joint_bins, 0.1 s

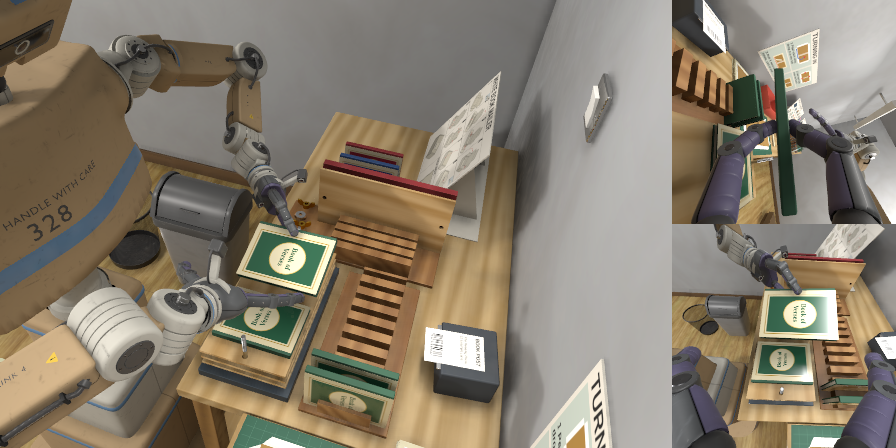R joints 86 33 -74 99 -53 21 162, 407 -14 272, -4 81 -58, 100 4 0, 126, tips 0 -96 130, 0 96 132. L joints 53 66 -98 128 32 -8 -143, 426 157 227, 72 -70 -5, -15 -22 97, 6, tips 0 10 145, 0 -13 146. Torso joints 507. Base. Camera 680 -473 914, -19 69 -69, 94 32 6

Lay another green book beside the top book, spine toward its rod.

128 117 125 123 131 122 131 255 128 128 128 128 128 128 120 128 126 125 139 140 131 0 128 128 128 128 128 128 128 128 128 128
